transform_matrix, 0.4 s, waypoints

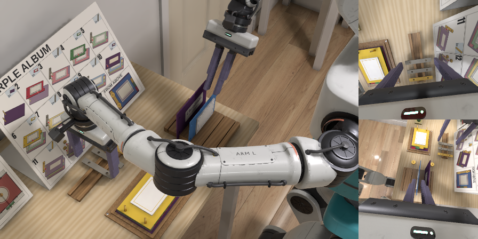R 419 99 962, -1 50 -86, 100 5 2, 18. L 562 413 864, 0 0 -100, 100 6 0, 108. Base. Camera -36 867 1915, 37 -51 -77, -80 -59 0
right matrix: -0.054 0.998 -0.010 0.419 0.862 0.052 0.505 0.099 0.504 0.019 -0.863 0.962; gripper: 0.018
left matrix: -0.058 0.998 -0.002 0.562 0.998 0.058 -0.001 0.413 -0.001 -0.002 -1.000 0.864; gripper: 0.108
base: 0.000 0.000 0.000

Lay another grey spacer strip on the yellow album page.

right matrix: -0.071 0.997 0.001 0.420 0.863 0.061 0.502 0.098 0.501 0.037 -0.865 0.909
left matrix: -0.058 0.998 -0.002 0.561 0.998 0.058 -0.001 0.413 -0.001 -0.002 -1.000 0.844
